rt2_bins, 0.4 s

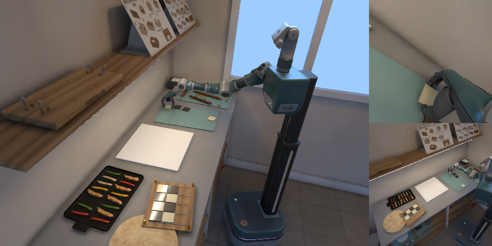R 647 -507 26, 0 1 -100, 91 -41 0, 48, tips 15 15 124, 24 78 125, 6 78 125, -10 40 63, -21 39 57. Base. Camera 742 1280 1009, -11 -84 -53, -99 10 3

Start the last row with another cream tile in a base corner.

0 116 159 162 128 129 106 169 128 128 128 128 127 128 128 127 128 128 128 126 128 128 127 128 128 128
